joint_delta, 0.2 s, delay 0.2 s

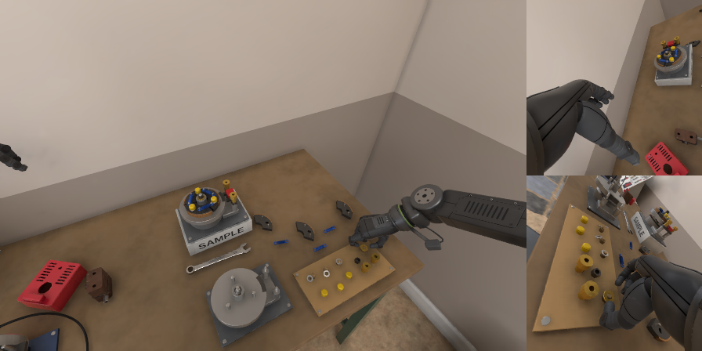R joints 80 60 -113 83 139 -47 -93, 476 -281 21, 1 7 -100, 9 99 7, 17, tips 14 19 91, 14 60 91, 5 37 63, -8 33 55, -18 33 50. L joints 140 96 -114 111 96 -79 -1, 422 425 332, 0 0 -100, -95 32 0, 81, tips 13 10 103, 18 -89 104, 3 -90 105, -11 -90 102, -24 -88 86. Torso joints 732. Base. Camera 136 -2 608, 73 -2 -68, -3 -100 0

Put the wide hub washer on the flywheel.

R488495503491503505490500t500500500i500500500m500500500r500500500l500500500 B500500500
